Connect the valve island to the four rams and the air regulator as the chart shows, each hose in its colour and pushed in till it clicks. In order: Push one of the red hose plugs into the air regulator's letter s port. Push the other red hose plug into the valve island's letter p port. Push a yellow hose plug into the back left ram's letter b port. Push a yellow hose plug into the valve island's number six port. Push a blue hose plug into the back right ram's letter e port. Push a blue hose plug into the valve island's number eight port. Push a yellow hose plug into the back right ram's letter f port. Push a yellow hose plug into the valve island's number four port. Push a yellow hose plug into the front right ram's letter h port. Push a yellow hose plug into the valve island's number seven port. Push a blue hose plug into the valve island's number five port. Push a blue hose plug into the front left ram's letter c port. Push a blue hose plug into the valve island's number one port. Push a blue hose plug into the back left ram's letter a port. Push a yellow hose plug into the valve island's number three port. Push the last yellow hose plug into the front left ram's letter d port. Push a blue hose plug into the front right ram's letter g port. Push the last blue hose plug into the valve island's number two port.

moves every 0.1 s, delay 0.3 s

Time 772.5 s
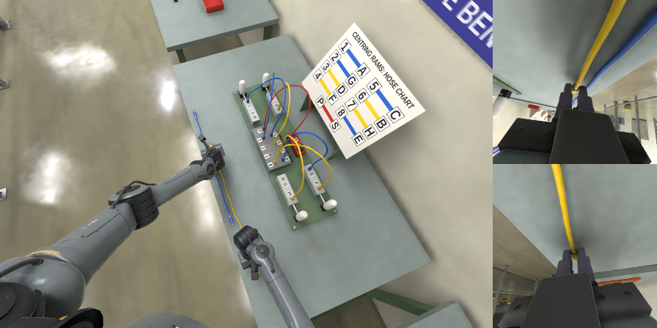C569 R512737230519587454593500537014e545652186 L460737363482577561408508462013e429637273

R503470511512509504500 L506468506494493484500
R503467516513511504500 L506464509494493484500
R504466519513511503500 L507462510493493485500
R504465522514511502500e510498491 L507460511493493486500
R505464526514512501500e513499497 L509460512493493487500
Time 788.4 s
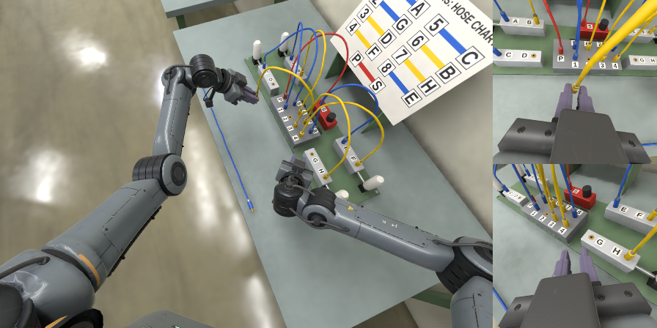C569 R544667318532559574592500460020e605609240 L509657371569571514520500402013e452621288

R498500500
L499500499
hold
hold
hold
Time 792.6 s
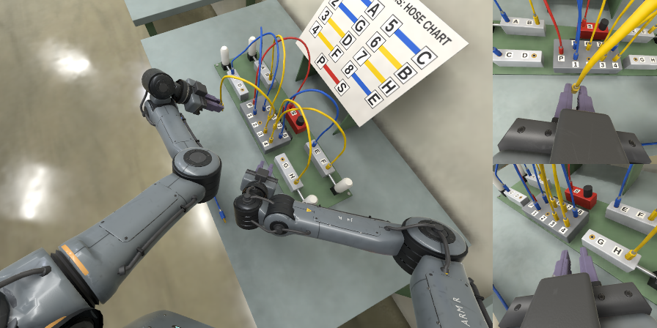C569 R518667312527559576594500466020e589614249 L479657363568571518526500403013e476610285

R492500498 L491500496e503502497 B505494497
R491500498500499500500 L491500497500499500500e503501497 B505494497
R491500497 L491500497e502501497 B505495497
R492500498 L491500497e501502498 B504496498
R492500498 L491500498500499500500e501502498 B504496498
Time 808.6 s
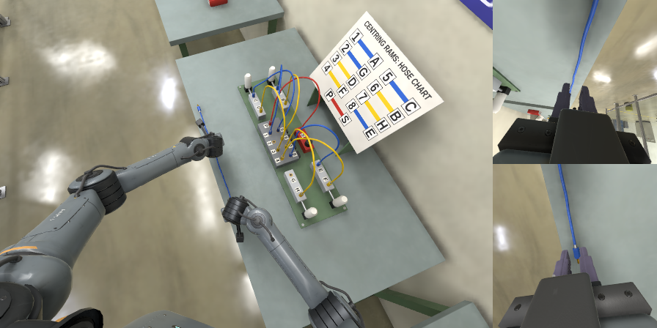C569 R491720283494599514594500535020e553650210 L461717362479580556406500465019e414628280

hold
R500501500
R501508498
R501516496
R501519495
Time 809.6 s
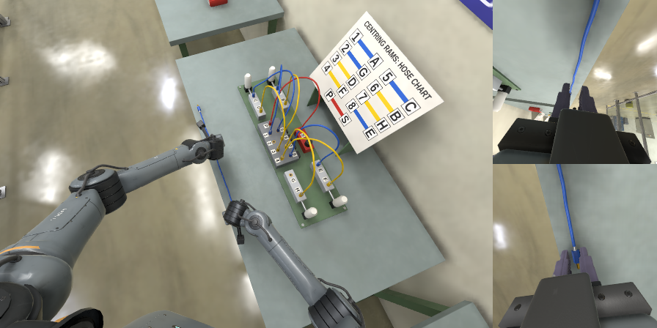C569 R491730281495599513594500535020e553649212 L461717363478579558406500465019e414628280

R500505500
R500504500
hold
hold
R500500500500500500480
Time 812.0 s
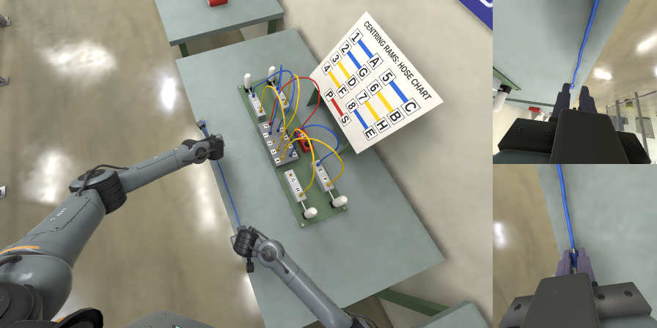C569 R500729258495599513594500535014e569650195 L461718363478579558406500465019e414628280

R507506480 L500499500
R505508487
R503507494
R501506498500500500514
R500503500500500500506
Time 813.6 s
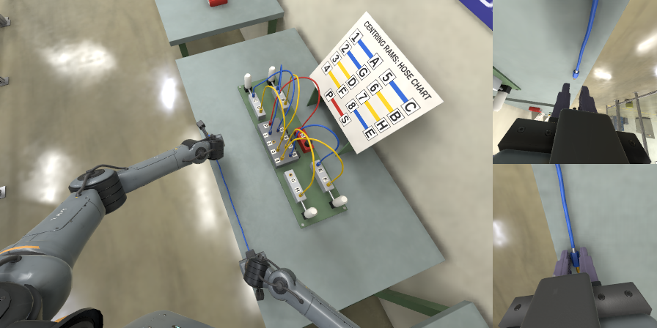C569 R507734240495599513594500535020e581647188 L461717362478579558406500465019e414628280

R498486503486500495500
R499487504486500494500
R499488505485500494500
R498489506485500494500
R497490505487500495500
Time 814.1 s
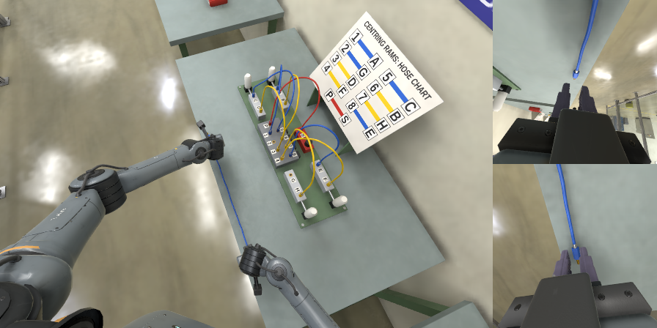C569 R506726241500600498594500535020e565651180 L461717362478579558406500465019e414628280

R498492505489500495500
R499494505492500496500
R498496504495500498500
R499498502497500499500
hold
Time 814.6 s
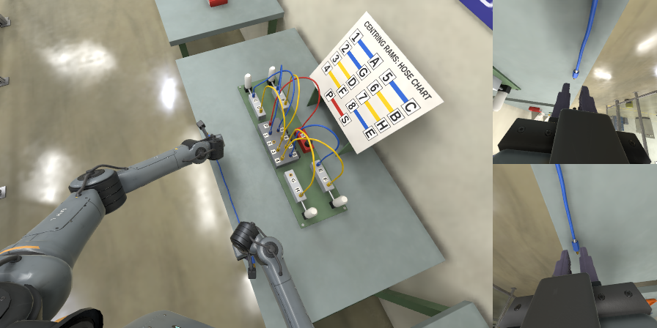C569 R506721243510596473594500535020e542652183 L461717362478579558406500465019e414628280

hold
R502508495496500498500 L496511510503500501500
R504516490491500496500 L491521520505500502500
R505519488490500496500 L490523523506500502500
R504518489491500497500 L491521522506499502500
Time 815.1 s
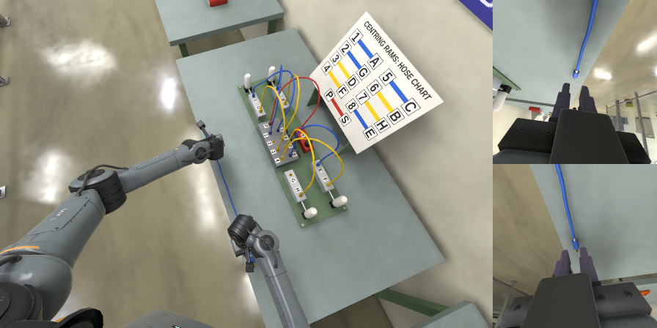C569 R505720245512594468594500535020e539651186 L461717362478579558406500465019e414628280

R503516491492500497500 L494518514505499502500
R502511496494500498500 L498511507504500501500
R500508499497500499500 L499507503
R499506500 L499506500
R500505499 L501505499
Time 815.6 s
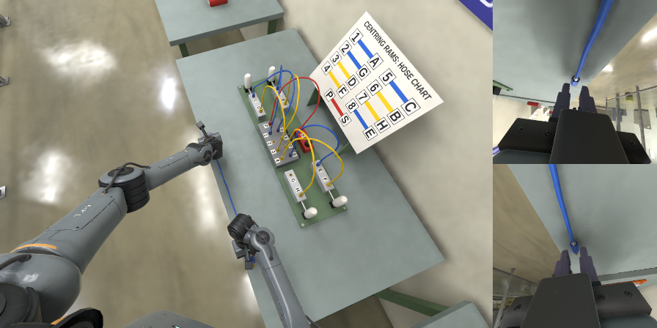C569 R507729239518586453594500535020e537651193 L456729373475572565407500464019e430630282

R501504500 L501505499
hold
hold
R499500500
R499500500500500500480 L499500500500500500480
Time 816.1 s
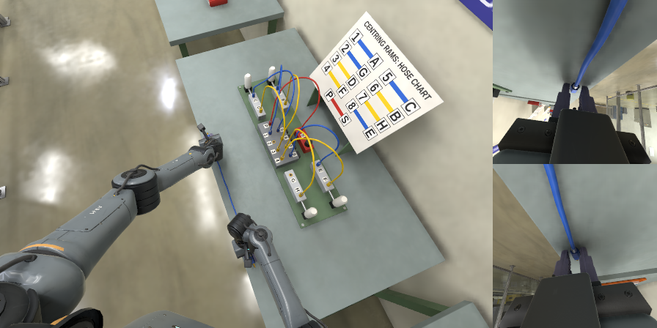C569 R507732239519585450594500535020e537651196 L456732373475571566407500464019e436630281

R500500500
L500500500
hold
hold
hold
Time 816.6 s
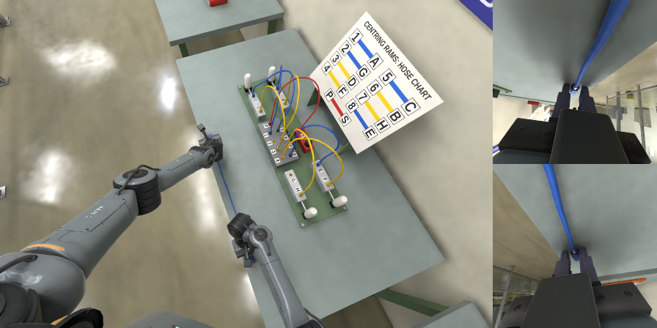C569 R507733239519585450594500535020e537651196 L456732373475571566407500464014e436631281

hold
hold
R500496501504500502500 L500496499497500496500
R501491501507500503500 L500492499495500491500
R501486502510500504500 L499486499494500487500
R502482503511501504500 L500482499493500485500
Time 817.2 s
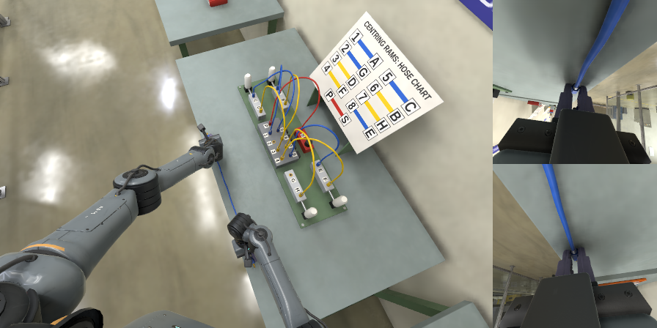C569 R507733239519585450594500535014e537651196 L456732373475571566407500464013e436631281

R504478504512502504500e507500474 L501477500493499483500
R506476505512503504500 L502475499493497482500
R508474506512505504500 L502472500493496483500
R509472509513506504500 L504470500493495484500
R511468512514506503500 L505466500493494484500
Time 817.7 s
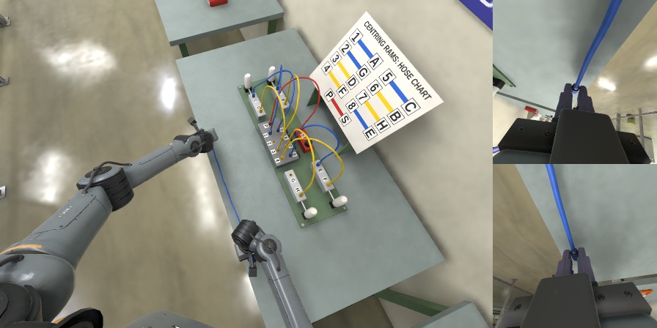C569 R509724240512594468594500534014e542652183 L457724373493582557409518462013e416627282

R512465514515507503500 L506463500492493484500
R513463516515507504500 L508462500491494485500
R516461518516507503500 L511460501490494486500
R517461521517507503500 L514460501489494488500
R517462523517507502500 L517460501489494489500
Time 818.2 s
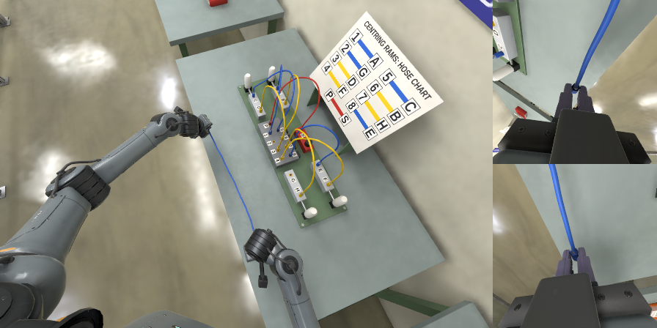C569 R514707246502600492597499523014e548650170 L459706372514587547423539450013e404624280

R518463525517508502500e524500502 L519462501488494490500
R518464526517508501500e529499507 L520464502486494490500
R518467527516507501500e539498514 L524467501485494490500
R518469529517507500500e551495523 L526469500485494491500
R517472530517507500500e561490536 L528473497485494492500
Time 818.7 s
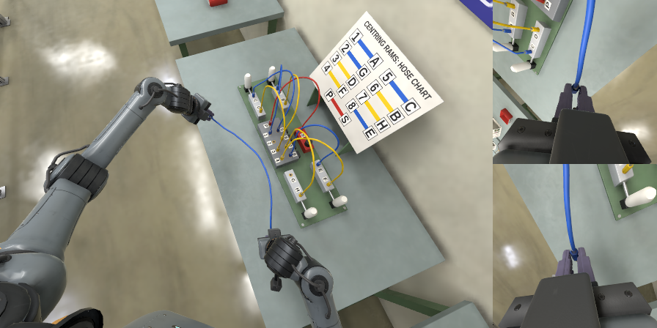C569 R523686257499597524600499509014e558649166 L466684373529590532439544434013e407619286

R516475531516506500500 L528475496485493491500
R513481529514506500500 L526480495487493491500
R510485525512505500500e552469557 L524485494488494492500
R510487524511505499500e542464557 L523488493489495493500
R508490524510505499500e534460557 L523489493491495493500
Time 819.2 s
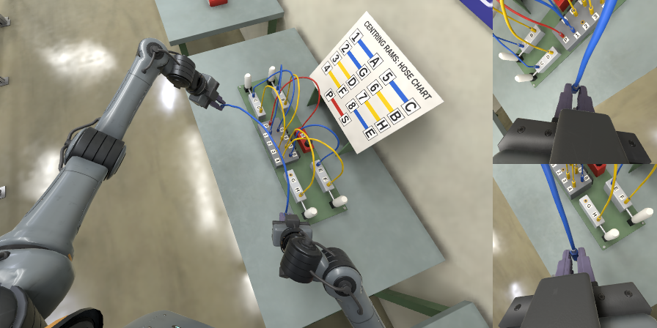C569 R532669273504585553600499495014e588644183 L480668372543590512455532416013e421609298

R507492523510505499500e525458557 L522492493492494492500e507496503
R507492523510504499500e516455556 L522493492491494491500e503497502
R507493525510504498500e507455554 L523493491491494491500e502501500
R507493527511505498500e497458549 L526493491492493491500e500505496
R508493529511507498500e492468540 L529495490492490490500e498511494
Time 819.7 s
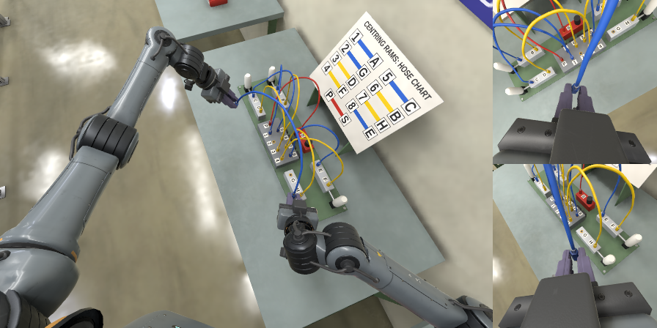C569 R537662287511571570599499485014e610623216 L493661368555584500469520407013e429603301

R508494530510508497500 L532496490492488490500e496515492
R508496526506507498500 L531497491493488494500e498513493
R508497521502506500500 L527498495494489497500
R508499517501505500500 L523500499496492498500
R506499512 L518501500497495500500
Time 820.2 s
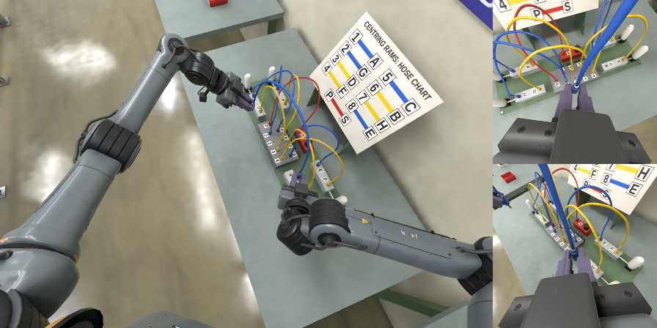C569 R541658302523555581597499474014e609603240 L508658363569573498488509401013e430607299

R502499507500501500500 L510500501
R501500503
R500501500500500500500
R500499500
hold
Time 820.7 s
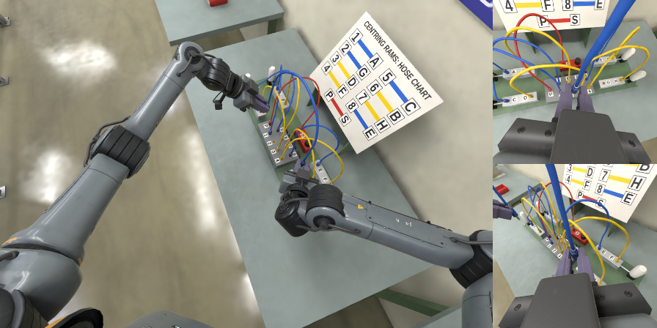C569 R545657310529553580594499467014e607604241 L519658362571571502501501400013e433610298

hold
hold
L500500500
R500500500
R500502500e500503500 L500503500
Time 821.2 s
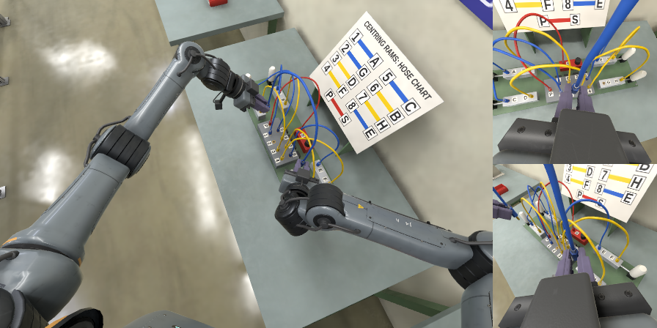C569 R545657310529553580594499467014e607604242 L519658362570571502501502400013e434610298

R500507500e500508500 L500507500e500508500
R500513500e500514500 L500513500e499514500
R500518500e500519500 L500518499e499519500
R500523500e500519502 L500522500e500522499
R500527500e499517505 L500527500e501523499
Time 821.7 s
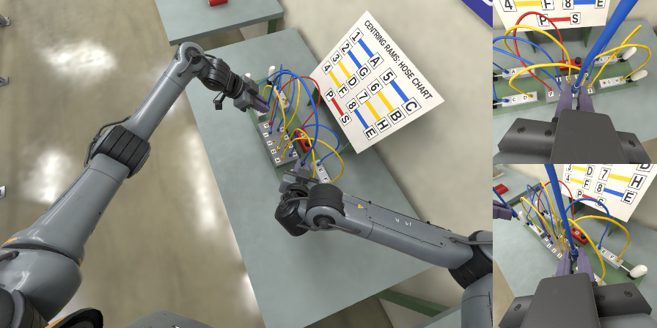C569 R545657310529553580594499467014e607604242 L519658362570571502501502400013e434610298

R500526500e499517504 L500526500e500522499
R500522500e500520501 L500522500e500521500
R500520500e500522499 L500520500e500521500
R500520500e500522499 L500520500e500521500
R500521500e500521500 L500521500e500521500
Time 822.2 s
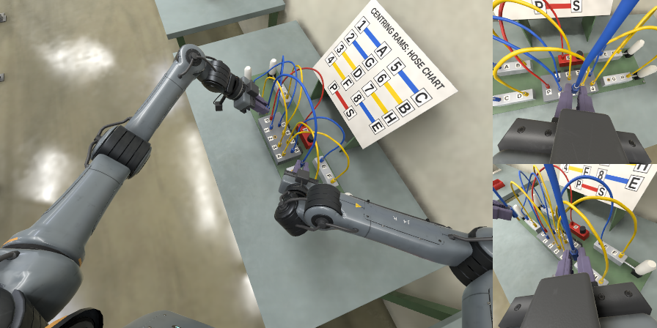C569 R545659310529553580594499467014e607602243 L519660362570571502501502400013e434610298

R500521500e500521500 L500521500e500521500
R500520500e500521500 L500520500e500521500
R500520500e500521500 L500520500e500520500
R500520500e500521499 L500520500e500520500
R500520500e500521499 L500520501e500520500
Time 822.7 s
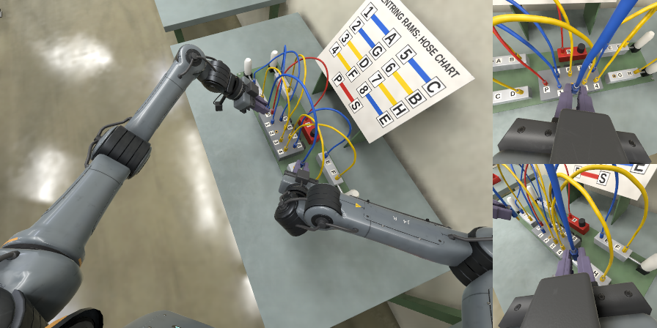C569 R545659310529553580594499467014e607602243 L519660362570571502501502400013e434610298

R500521500e500520500 L500521500e500521500
R500520500e500521500 L500520500e499521500
R500519500e500522499 L500519500e499521500
R500517500e501524496 L500517500e499520500
R500513500e502523495 L500512500e499517500
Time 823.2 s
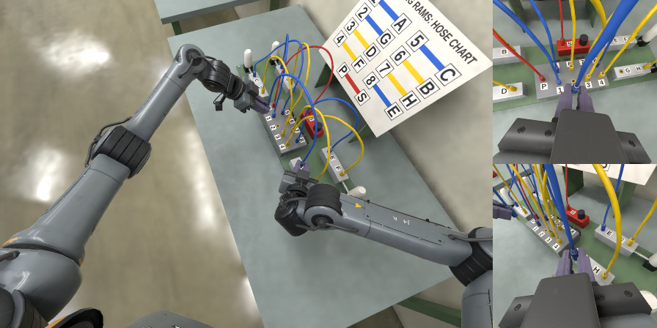C569 R545659310529553580594499467014e607602243 L519660362570571502501502400013e434610298

R500506500e501513497 L500506500e500509500
hold
hold
R500501500
hold
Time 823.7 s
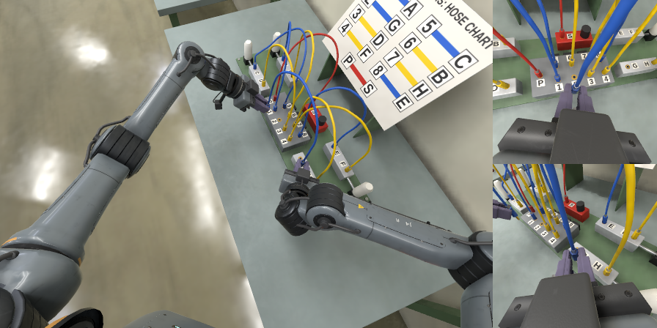C569 R545657310529553580594499467014e607604241 L519658362570571502501502400013e433610298

hold
R500499502499500497500 L501501500
R501496503498500493500 L503501500
R503495505496500489500 L506503500
R504495508495500486500 L509504500
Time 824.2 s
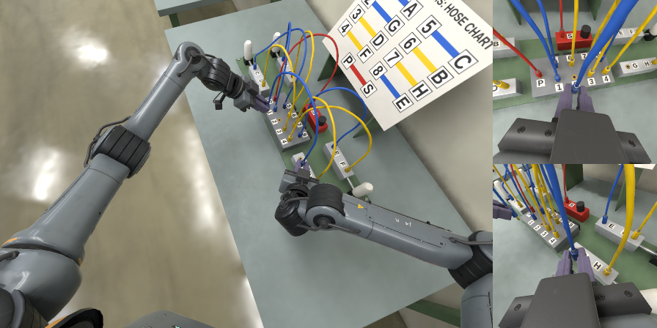C569 R545657310529553580594499467014e607604242 L519658362570571502501502400013e434610298

R505499512 L513505501
R505505517502500503500 L518506501
R506510519504500510500 L520507501
R506513515504500512500 L516508501
R503515510502500510500 L510508500
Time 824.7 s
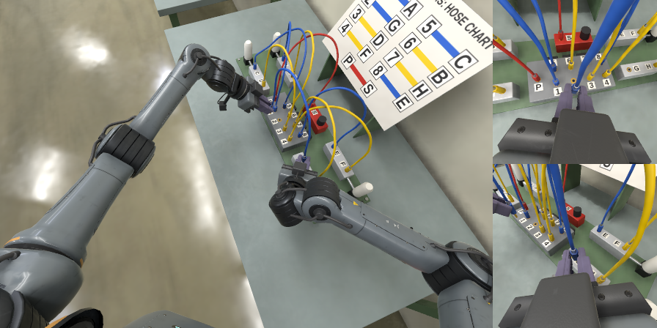C569 R546656314538552576593480468014e603614238 L523660362570571502501501400013e437609298

R502515508501500506500 L508507499
R502512505 L505505500
L503502500500500499500
hold
hold
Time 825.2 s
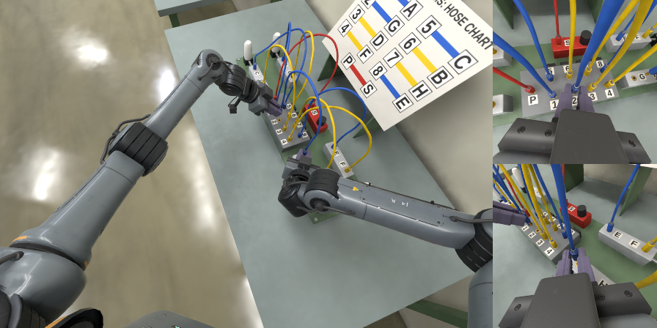C569 R549663322529553580594498467014e604592251 L531664362570571502501501400013e444607299

hold
hold
hold
hold
hold
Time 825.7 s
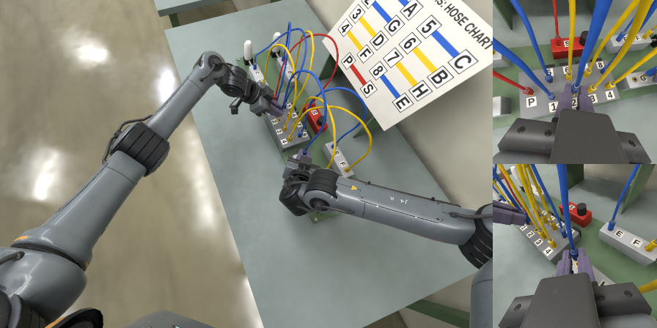C569 R549664322529553580594498467014e604591251 L532664362571570502501501400013e445607299

hold
hold
hold
hold
hold
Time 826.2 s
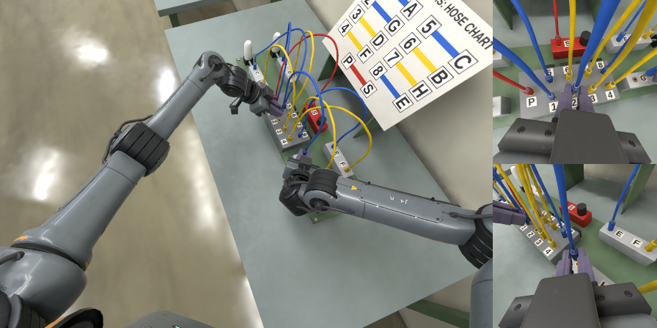C569 R549664322529553580594498467014e604591251 L532664362571570502501501400013e445607299

R499506500 L500506501
R499511501 L500511501
R500511501 L500511500
R501509500 L500510500
R501507500 L500508500
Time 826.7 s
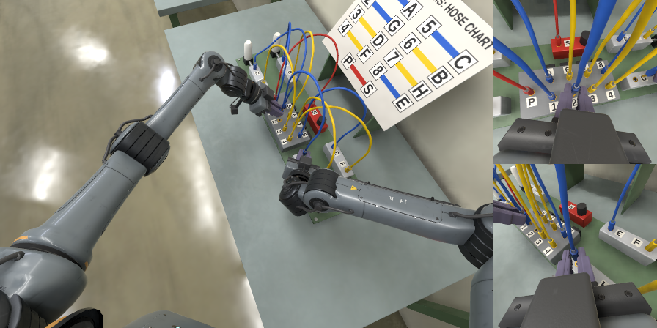C569 R549665322529553580594498467014e603591252 L532665362571570502501501400013e445607299

R500506500 L500505500
R500505500 L500504500
R500505500 L500505500
Re501501500 L500504500
R500501500
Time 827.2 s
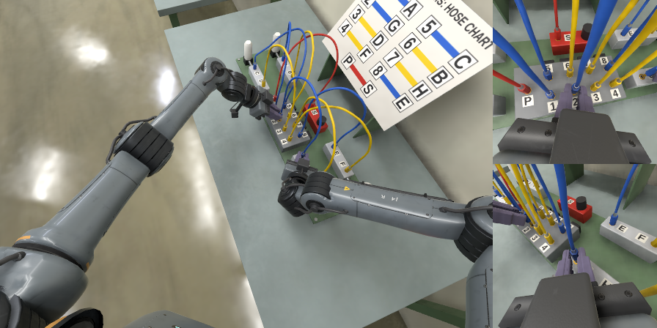C569 R549670322529553580594498467014e601590254 L532670362571570502501501400013e447607298

hold
hold
R500504499 L499504500
R499508499 L498508500
R499510498 L498510500
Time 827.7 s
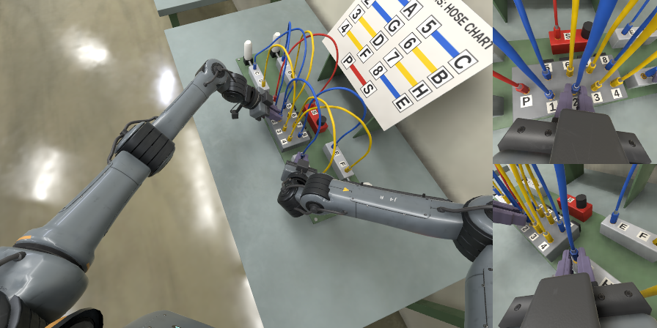C569 R549671322529553580594499467014e601590254 L532671362571570502501501400013e448607298

R499510498 L498510500
R499511498 L497510500
R499511498 L497511500
L497510500
L497507500
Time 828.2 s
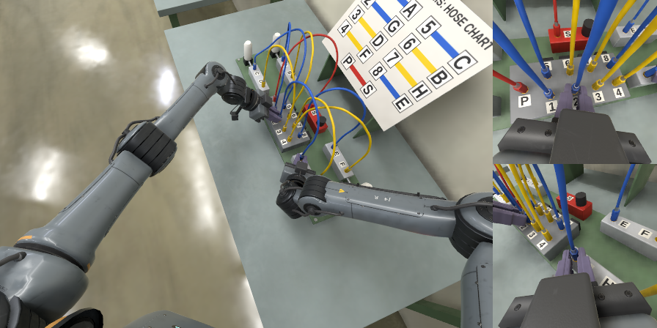C569 R549673322530552580594498466014e599590256 L532674362572569501501501400013e449607298

R499505498 L498504500
R500502499 L499501500
R500500500 L499500500
L499499500
hold
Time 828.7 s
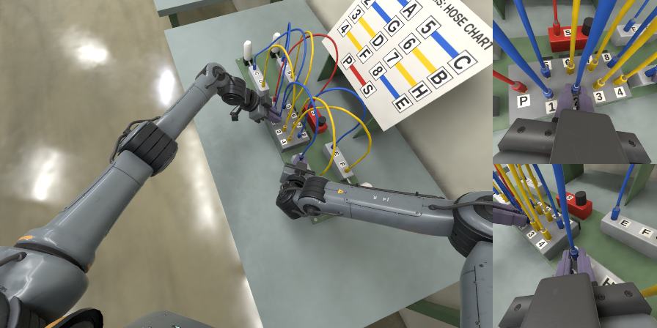C569 R549674322529551581594499466014e598589256 L532674362572569501501501400013e450606298

hold
R500499500
hold
R500499500500500500514 L499499500500500500515
R500499500500500500506 L499499500500500500506
hold
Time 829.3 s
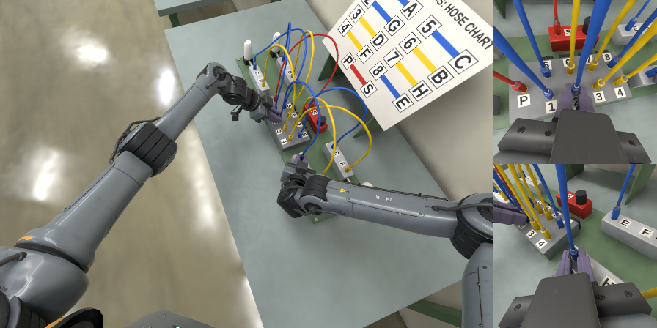C569 R549674322529553580594499467014e599590255 L532674362571570502501501400013e449607298

hold
R500500500
L501500500
R499500498 L499499500
R495493492 L492492499
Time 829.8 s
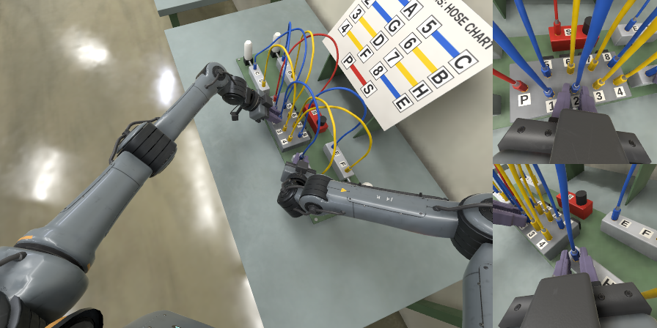C569 R549673322529553580594499467020e600590255 L532674362571570502501502400019e449607298

R491485485 L482485498
R485477480 L474476496
R482470479 L470470495
R480467479 L469467495
R480465480 L470465495e467498500
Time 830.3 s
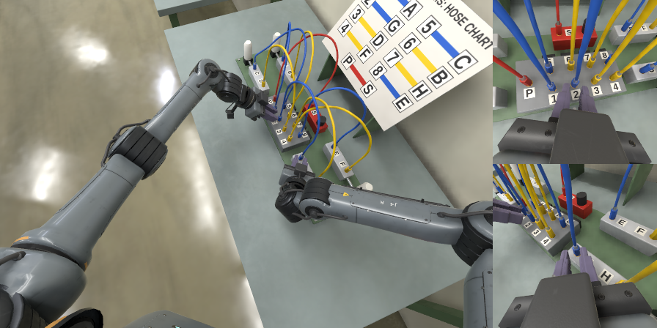C569 R546669318529553580594498467020e602592253 L526669362571570502501502400019e443610297

R480465481 L470465495e464490502
R481466482501500500500 L471465494e462483504
R482469484 L475469495e465480504
R485473487 L479474496e471481503
R488480490 L485481496e478483502
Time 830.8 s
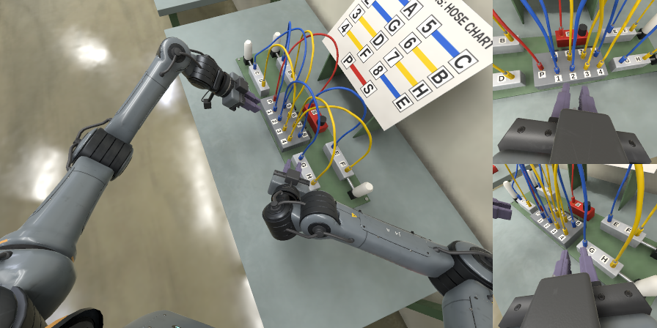C569 R536650306529554579594499467020e604613238 L510650359571570503502502400019e423611297

R492486493 L490486497e484486501
R496493496 L495493499
hold
R500500500 L500500500
hold
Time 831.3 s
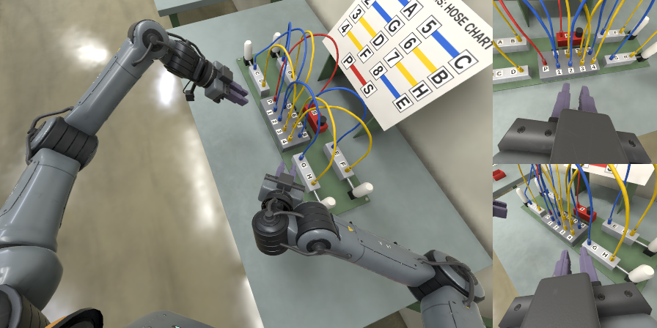C569 R529639300529553580594499467020e598623233 L501639357571570502501502400019e408601298

hold
hold
hold
hold
hold
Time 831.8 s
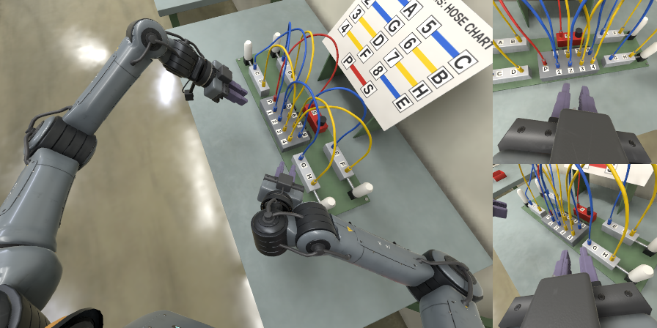C569 R529639300529553580594499467020e598623234 L500639357571570502501501400019e408601298

hold
hold
hold
hold
hold
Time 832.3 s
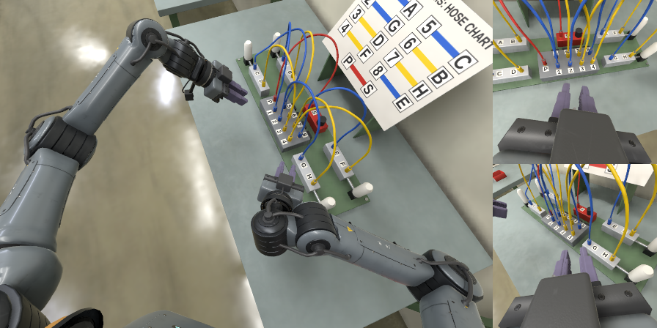C569 R529639300529553580594499467020e598623234 L500639357571570502501501400019e408601298

done
